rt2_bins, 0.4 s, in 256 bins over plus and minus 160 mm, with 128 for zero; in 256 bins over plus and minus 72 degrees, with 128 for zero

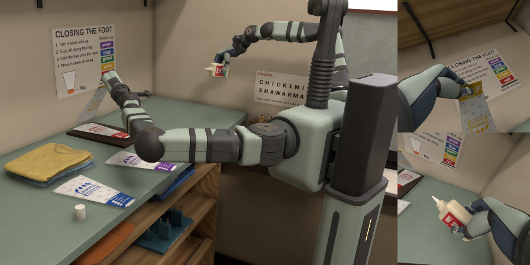R 582 -142 1035, 0 41 -91, 100 -1 -1, 23, tips 12 18 105, 18 54 106, 3 53 106, -11 53 102. L 710 288 1015, 86 -33 -38, -46 -20 -86, 0, tips 12 -32 106, 14 -44 106, 5 -37 59, -8 -34 53. Base. Camera -453 984 1331, 66 -66 -35, -69 -72 4

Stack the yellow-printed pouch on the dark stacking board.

0 128 128 128 128 128 128 229 128 128 128 128 128 128 128 128 128 128 128 128 120 125 81 126 130 126 255 128 128 128 128 128 128 128 128 128 128 128 128 128 128 128
